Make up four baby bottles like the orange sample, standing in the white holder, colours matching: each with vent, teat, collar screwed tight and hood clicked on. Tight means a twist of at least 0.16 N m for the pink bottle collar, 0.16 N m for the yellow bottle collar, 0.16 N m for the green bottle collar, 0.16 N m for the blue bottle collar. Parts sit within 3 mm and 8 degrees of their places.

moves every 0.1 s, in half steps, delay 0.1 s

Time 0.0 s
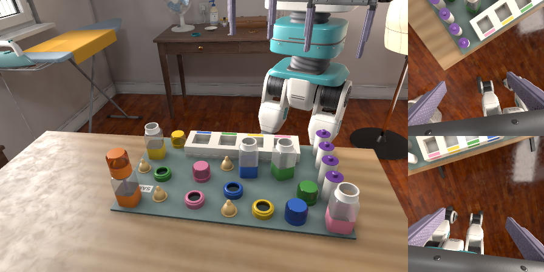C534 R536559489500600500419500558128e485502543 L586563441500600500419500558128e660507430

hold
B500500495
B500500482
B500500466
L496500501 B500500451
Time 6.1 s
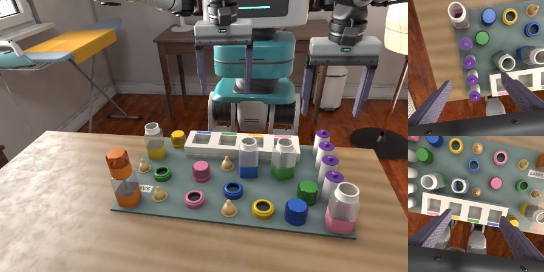C534 R511577413499600501401499515090e441510443 L571586392500600501402500521094e641517418

R542574457498494499490 L516594477498500501460e504534499
R540574457498492499500 L512580482500500500465
R538570460498492501500 L507558490
R530556468 L503528497
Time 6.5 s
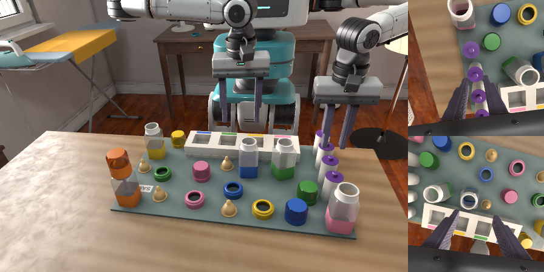C534 R519593404500600501400500510070e451518436 L574605388500600501402500521030e642525417

R523540477499496498500 L502508499
R511520487
hold
R502500499
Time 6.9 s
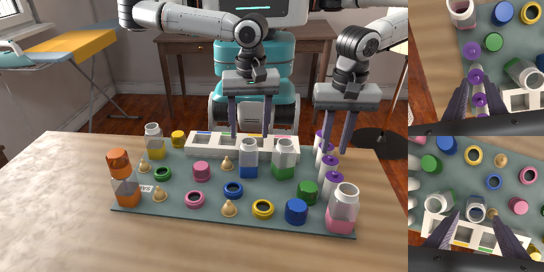C534 R523600400500600501400500507070e457524433 L575607387500600500402500521030e642527417

hold
R500502500 L500502500
R500516500e500500500 L499512498
R498534501 L500522500
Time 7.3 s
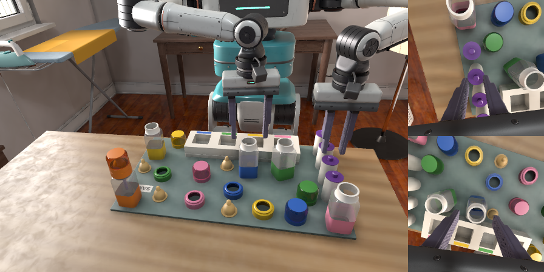C534 R524601400500600500400500507070e457524433 L575608387500600500402500521030e642527417

R500552500 L500526500
R500564500 L500526500500500500470
R500560500 L500518500
R500546500498500501460 L500508500
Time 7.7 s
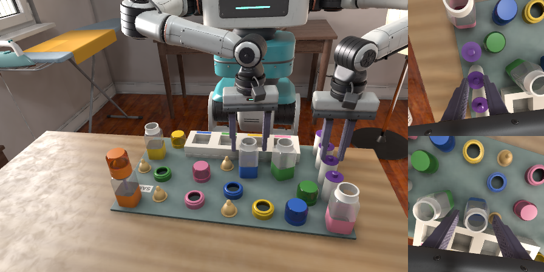C534 R523613400500600501400500507070e458529433 L575613387500600501402500521030e642529417

R500524500498500501460 L500502500
R500508500500500500460
R499502498500500500460
R499500498500500500490
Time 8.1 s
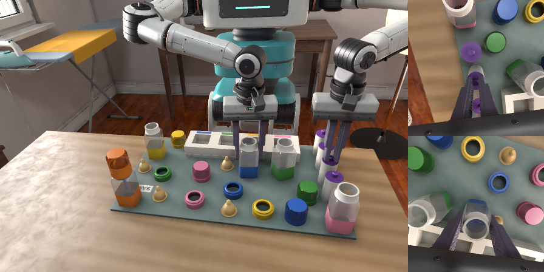C534 R523617400500600500400500507051e458532433 L575614387500600500402500521012e641529417

R500500500500500500490
R500500500500500500490
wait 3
R500498500
R499478502
R493452506
R475436522500502500500
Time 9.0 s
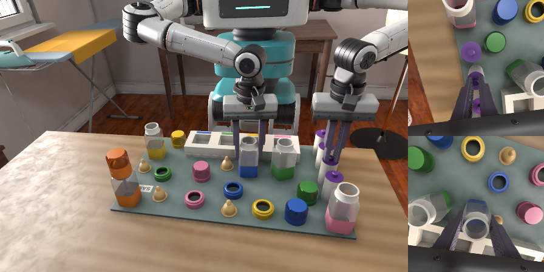C534 R523616400500600500400500507051e458531433 L575614387500600500402500521012e641529417

R460432541500504500500
R444448558502506499500
R432472567502508499500
R427490571502508501500
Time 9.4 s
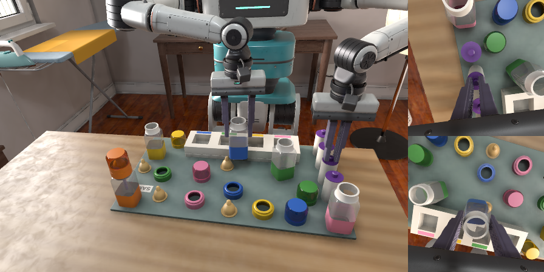C534 R515602408500600499400500510051e447523437 L575614387500600500402500521012e641529417

R425502573502508501500
R427508573502508501500e427494558
R431512570502508501500
R444514558502508501500
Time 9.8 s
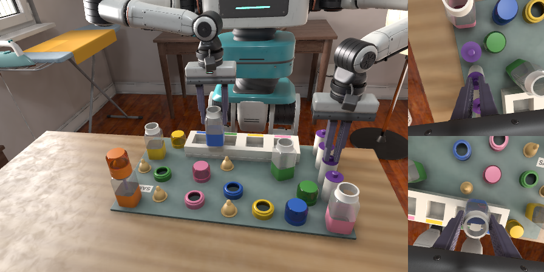C534 R499602423500600499401500516051e429522449 L575614387500600500402500521012e642529417

R460514541
R479510521
hold
hold
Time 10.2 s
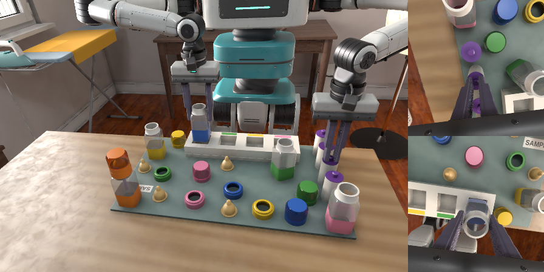C534 R490604432500600500402500520051e421523458 L575614387500600500402500521012e642529417

hold
R500494500
R501490502
R501492502
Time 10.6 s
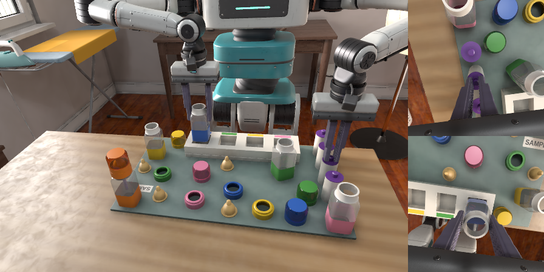C534 R490604433500600500402500520051e421523458 L575614387500600500402500521012e642529417

hold
hold
hold
R499516498
R498534499
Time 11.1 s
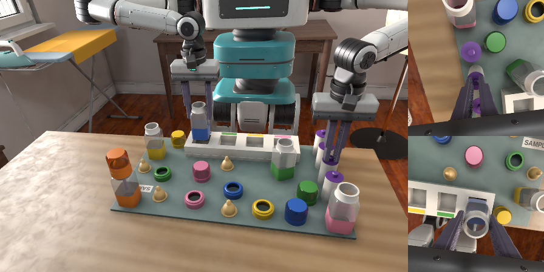C534 R490603433500600500402500519051e421522458 L575614387500600500402500521012e641529417

R500544500
R500542500
R500526500
hold
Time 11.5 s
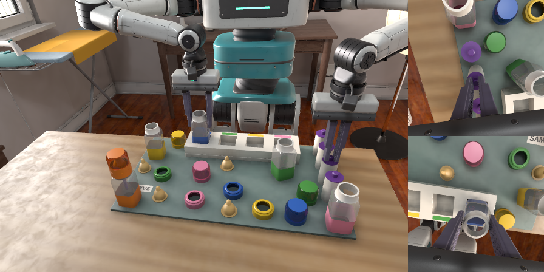C534 R490611433500600501402500519051e421527457 L575614387500600500402500521012e642529417

hold
R500502500500502500514 L500476500
L498446501
R500502500500500500500 L492418502
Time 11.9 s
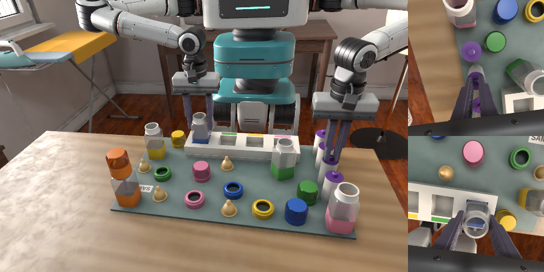C534 R490612433500600500402500520051e421527457 L575612387500600500402500521012e642529417

L485404506
L470402517500500500500e484454494
R500496500 L449412527e469456486
R500476500 L431432536e450462477
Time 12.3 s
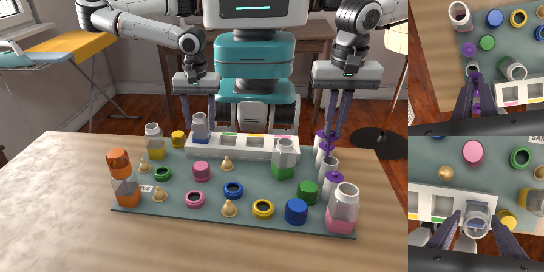C534 R490612433500600500402500520065e421527457 L571592389500600500402500521012e641521417

R500454500 L417454545e436468473
R498428501 L410472549
R491414496 L407484552
R466428483e480464533 L405492552
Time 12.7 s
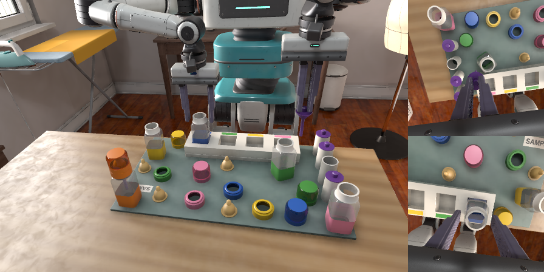C534 R490603433500600500402500520065e420523458 L554581398501600500402501521012e628513411

R440456471500500500495e475480543 L402494551
R421484462e468500549 L402492551
R413504458500500500488e471510546 L404492550
R409514457 L405494552
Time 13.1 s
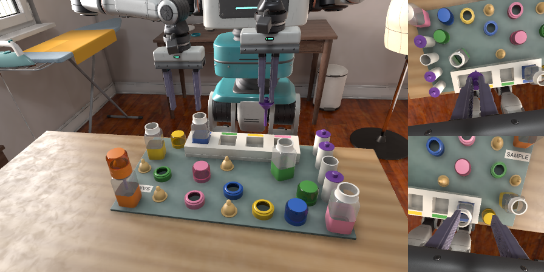C534 R478592427500600500402500520065e415518467 L533579409501600500402501521012e608510407

R409514457501500502494 L405494552
R411514457 L404494550
R413518458 L406494550e404490521
R423536464 L406498550e406492527
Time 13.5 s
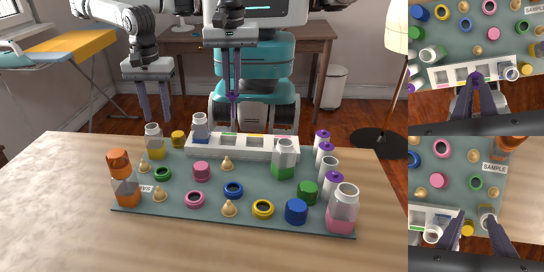C534 R459595418500600501402500520047e411522475 L512578421501600500402501521012e585509408

R437556470 L410502549e409498532
R463578481 L428512539
R488588493498500501500 L451518524
R499576498 L476514511
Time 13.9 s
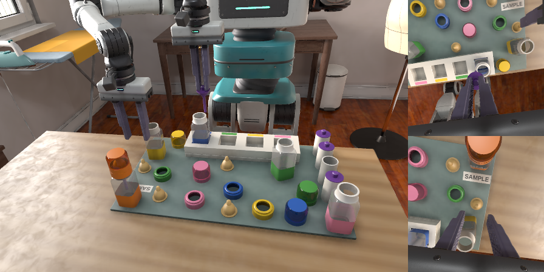C534 R445607411500600501402500520047e410526475 L493578431501600500402501521012e566508415

R502554499 L493506504
R502528499
hold
hold
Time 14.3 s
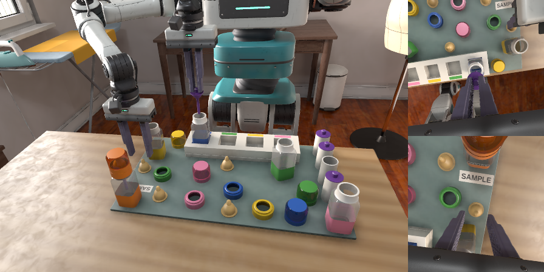C534 R445619411500600501402500520047e410531474 L490580432500600500402500521012e563509416

hold
R500524500 L500522500
R500548500e505514490 L500548500
R501560502e507516488 L500570500
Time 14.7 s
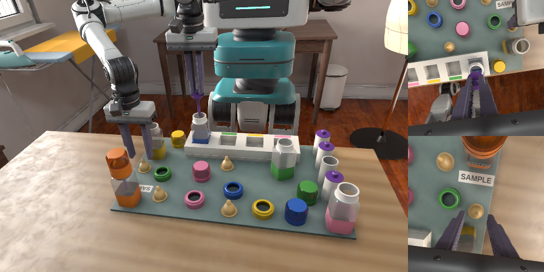C534 R445623411500600500402500520047e410532474 L490584433500600500402500521012e563510415

R500554500 L500578500
R500532500 L500564500
L500542500
R500500500 L500522500
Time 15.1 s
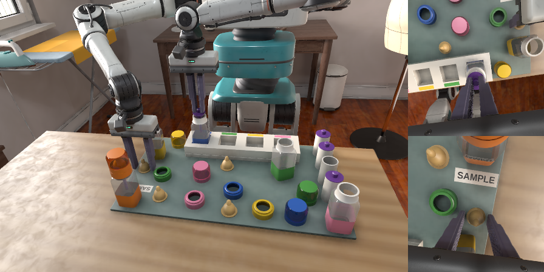C534 R445632411500600500402500520047e412535472 L490598432500600500402500521012e562517414

hold
R500500500
hold
R500500500500500500477 L500500500500500500514
hold
R500502500
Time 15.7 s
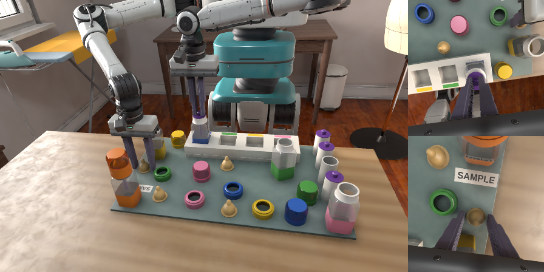C534 R445632411500600500402500520047e412535472 L490600432500600500402500521012e562519414

hold
hold
hold
L502496499
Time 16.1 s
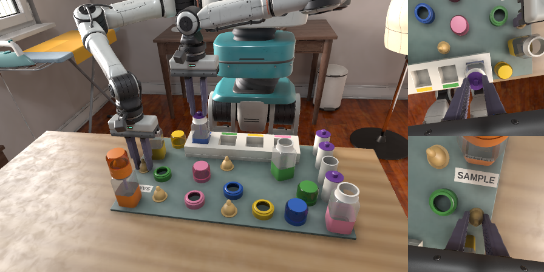C534 R445632411500600500402500520026e412535472 L490600432500600500402500521026e562519414

L503478497
L509460493500498500500
L533460478500492500500
R500496500 L558470463500484500505
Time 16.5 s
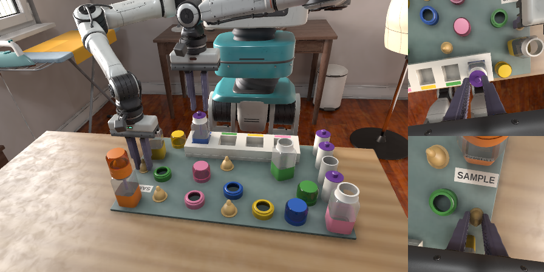C534 R445632411500600500402500520025e412535472 L492594431500600500402500520026e563516414

R500476500 L576490451500480500500
R500448500 L581506448500480500517
R500422500 L583512447501480498500
R502406501 L583512449501480498530
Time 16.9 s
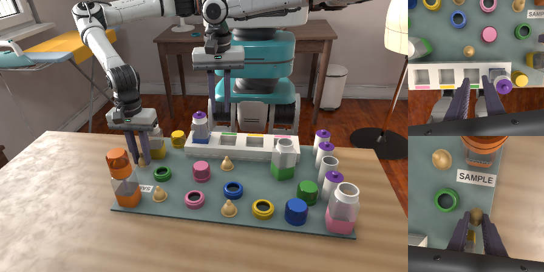C534 R445624411500600500402500520025e411533473 L508592421499600500400499505036e580514408

R509398504 L583512447499480498500
R522400510e498458509 L581512448500480500513
R541410519e501462502 L581512448500480500500e579500500
R558424529e505472495 L583512447499480498500
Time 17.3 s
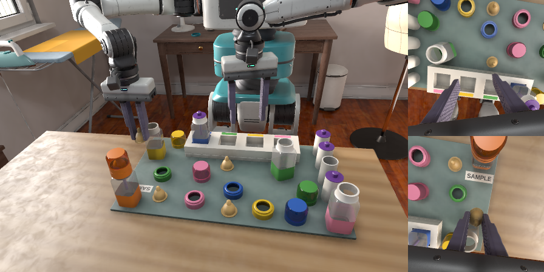C534 R449603413500600499402500520025e410525476 L526595409499600500401499490069e598515405

R574444535e507476488 L581512448499480498500
R587466542e512482478 L578516453501482498500
R593482542e518484468 L559518460500486500500
R596492543 L540520474500490500500
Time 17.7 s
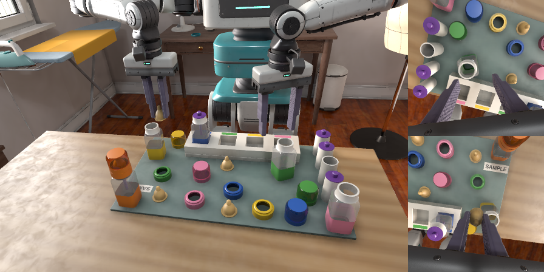C534 R466592421499600499402500520025e411520474 L543598399500600500403500476069e615516407

R594500546 L520512488499494498500
R589506543
R572514533
R550518523
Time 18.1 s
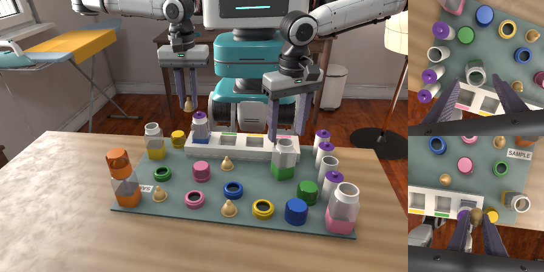C534 R485592430499600500402499520025e417518464 L547600396500600500404500472069e620517408

R524514512
L500500500
hold
hold
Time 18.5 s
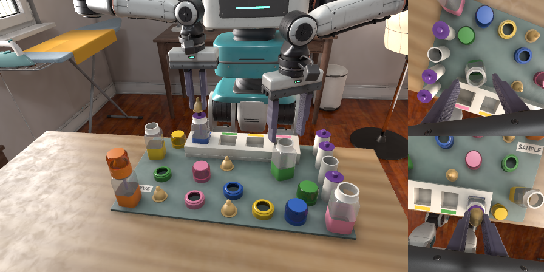C534 R490594433500600500402500520025e420518459 L547600396500600500404500472069e619517408

R500512500 L499516498
R500522500 L499536498
R499524498 L500556500
R499520498 L500564500
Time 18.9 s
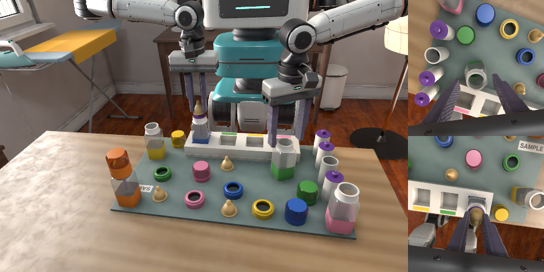C534 R490597432500600500402500520025e420520459 L547606396500600500404500472069e619519407

R500518500e501502498 L500560500
R500510500500500500497 L499546498
L500522500
hold
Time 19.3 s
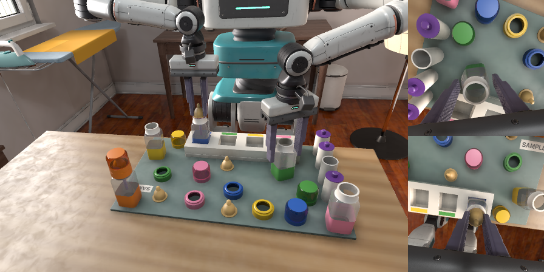C534 R490600432500600500402500520028e421520459 L547617396500600500404500472069e617526406

R498500501500500500505 L500500500
hold
R500500500
hold
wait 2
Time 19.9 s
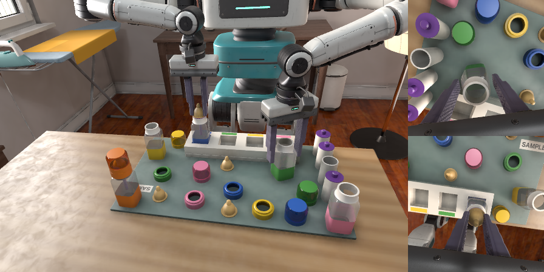C534 R490600432500600500402500520029e420520459 L547617396500600500404500472069e617526406

R500500500500500500513 L500500500500502500460
L500502500500502500460
L500502500500500500460
L500502500500500500460
L500500500500500500490
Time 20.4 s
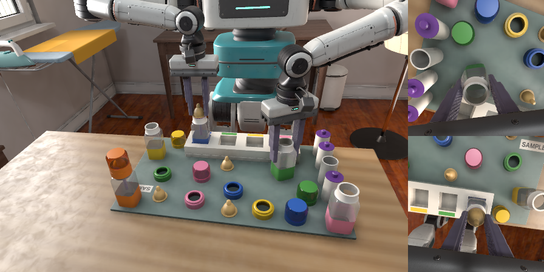C534 R490600432500600500402500520042e421520459 L547617396500600500404500473051e617526406

R500496500 L500500500500500500490
R499476498 L500500500500500500490
R498450499
R487428498
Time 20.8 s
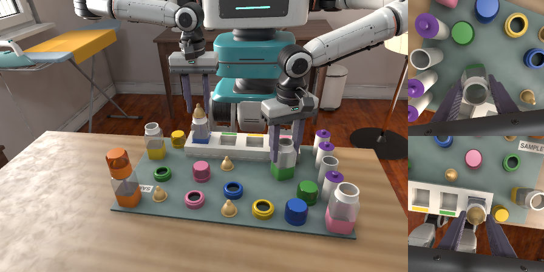C534 R490596432500600500402500520042e420519459 L547617396500600500404500473051e617526406

R470420498500496500507 L500496500
R441454492500492500500 L499476502
R416498489502490499521e460510563 L491450507500502500500
R403530488502490501500 L475432522500508500500
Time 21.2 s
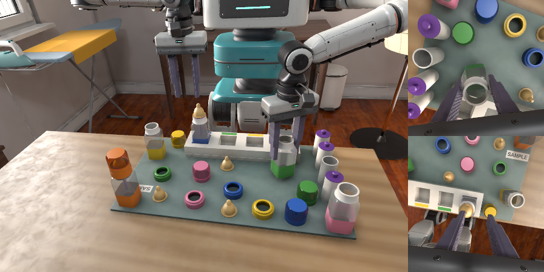C534 R481584431500600500401500516057e416515467 L547614396500600500404500473051e618525406

R405542488501490502507 L457430539500516500500
R409550488499490502500 L439450555500524500500e448468494
R416554489498492501500 L427474565502528499500e427480492
R437550491500494500500 L422494568502530499500e417494493
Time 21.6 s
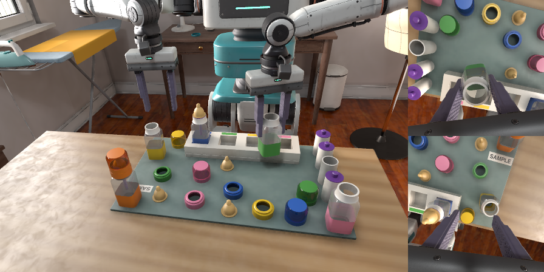C534 R460593428500600500400500508070e408521480 L536602406500600500401500487051e612518406

R462542496501496502500 L420508569500530500500
R483524499 L422514570501530502500
L426514567501528502500
L439510555501522502500
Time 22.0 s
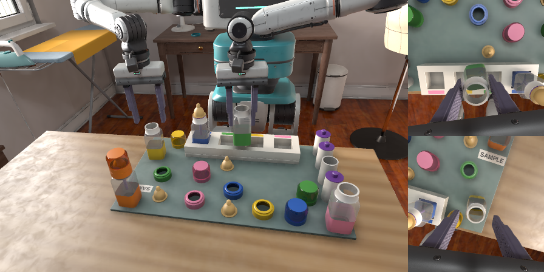C534 R453600427500600501400500506070e406525486 L519603421501600500400501510051e593518405

L456508542501516502500
L475504522501510502500
hold
L500500500
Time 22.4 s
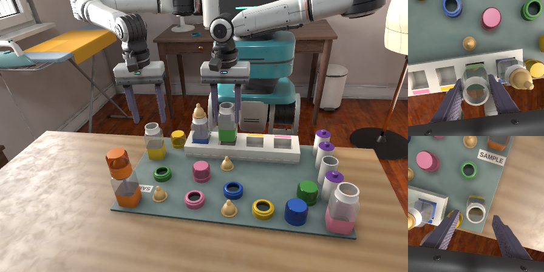C534 R453600427500600500400500506070e406525486 L511604428500600500402500520051e581520407

hold
R500504500 L500502500
R499516498 L500510500
R501534498 L502522499
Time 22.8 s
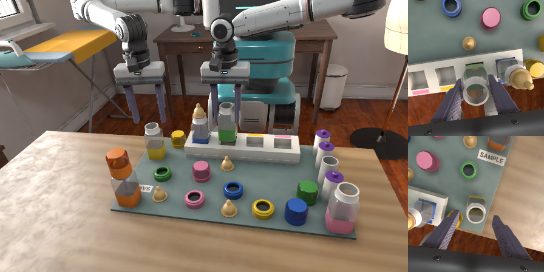C534 R453601427500600500400500506070e406525486 L511605428500600500402500520051e581520407

R502554499 L501530498
R500564500 L499532498
R498558501 L498530501
R500544500 L500528500
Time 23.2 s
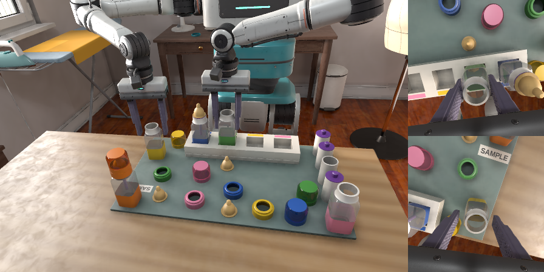C534 R453613427500600501400500506070e407528484 L511611428500600500402500520051e580523406

R500524500 L500516500
hold
R500500500
hold
R500500500500500500460 L500502500500500500514
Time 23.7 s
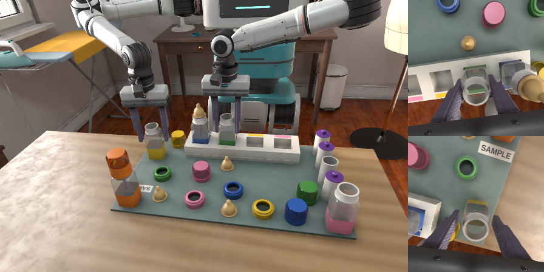C534 R453617427500600500400500506070e407530483 L511614428500600500402500520051e580525406

R500500500500500500460
R500502500500500500460
hold
hold
R500500500500500500460
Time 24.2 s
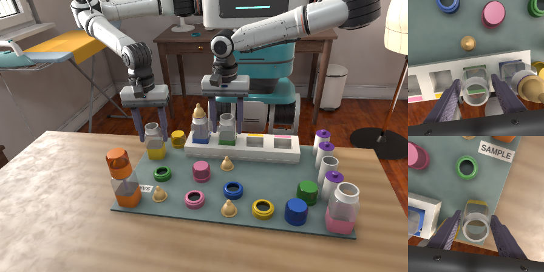C534 R453618427500600500400500506051e407531483 L511614428500600500402500520065e579526406

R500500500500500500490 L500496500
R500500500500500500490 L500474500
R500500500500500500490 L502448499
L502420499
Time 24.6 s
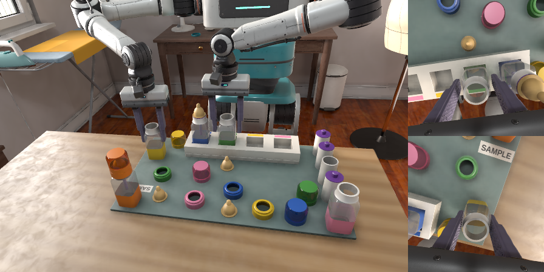C534 R453618427500600500400500506051e407531483 L511612428500600500402500520065e580524406

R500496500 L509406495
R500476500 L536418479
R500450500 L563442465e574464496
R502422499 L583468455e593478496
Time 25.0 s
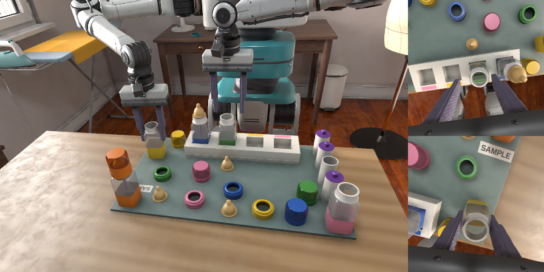C534 R453616427500600500400500506051e407530483 L514594426500600500402500520065e586515406

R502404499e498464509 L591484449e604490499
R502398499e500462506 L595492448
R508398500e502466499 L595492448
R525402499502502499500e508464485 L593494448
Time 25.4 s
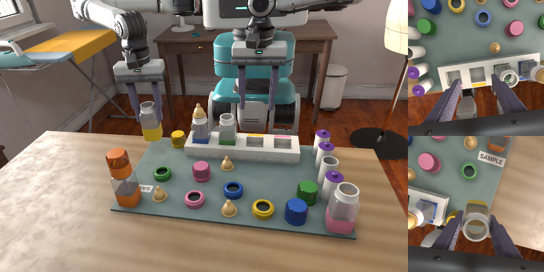C534 R453596427500600500400500506052e406523486 L533589415499600500402499520065e608512407

R543410498502504499490 L593492448
R563426496501504502490 L595492448
R582446497500504500490 L595492446
R596468495502504499500 L595492448
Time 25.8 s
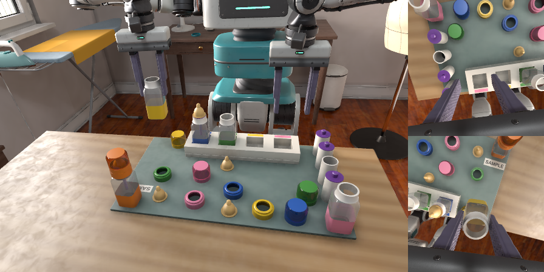C534 R462577427500600500400500508051e409515480 L554587404499600500402499520065e629514412

R602486494502504499500e547470424 L590492449
R605496495499504498500e552470429 L573494458
R605500495499506498500e557472432 L554496470
R603500496499506498500e566478431 L529496484
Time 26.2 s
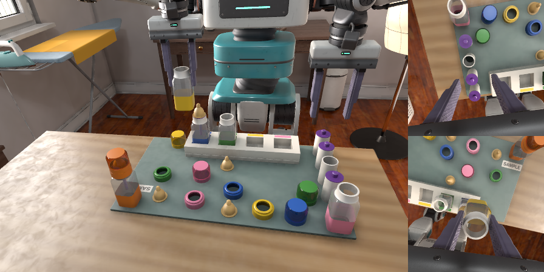C534 R484572426499600500401499512051e420508464 L573586394499600501402499520065e644517420

R604502493499504498500e571482434
R605504495499504498500e576484439
R603510496499506498500e582488443
R598524495499506498500e581498448
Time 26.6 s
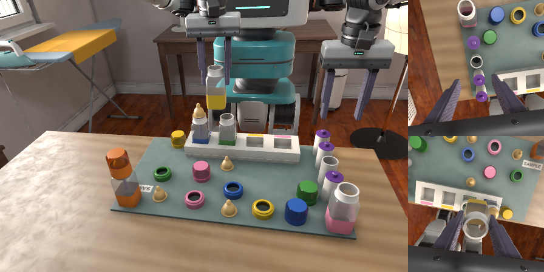C534 R507572425499600500401499516051e436504449 L577585392500600500402500520065e646517421

R592540494499504498500e578508453
R576562495499502498500
R557580496499502498500
R535594498
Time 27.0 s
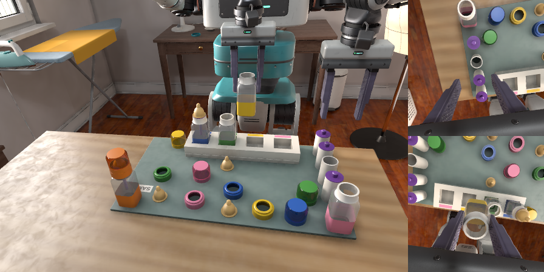C534 R526581424499600501402499519051e454505438 L577585392500600500402500520065e646517421

R516596498498502499500
R506582498
R500558500
R500530500
